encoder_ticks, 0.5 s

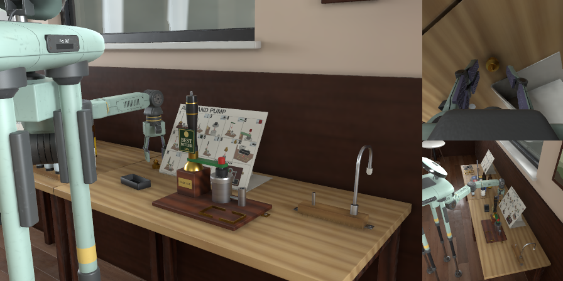R joints -21 93 90 54 88 92 116, 896 -65 53, 0 0 -100, 52 -85 0, 56. Torso joints 608. Base. Camera -782 -620 522, 96 18 -23, 18 -98 -2
1805,3104,3067,2658,3046,3094,3369,56,608,0,0,2048

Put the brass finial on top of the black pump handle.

1803,3077,3081,2662,3060,3066,3367,56,608,0,0,2048
